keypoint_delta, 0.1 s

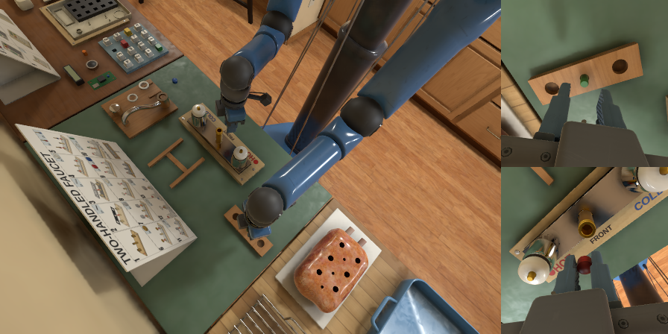R 30 689 444, 0 100 1, -25 -1 97, 18. L 102 747 150, 0 100 0, -24 0 97, 34. Base. Camera 1702, 12 91 40, 99 -13 0

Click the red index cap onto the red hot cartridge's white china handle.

R524488452498500508502501490 L500500500500500501500500501 B500500500
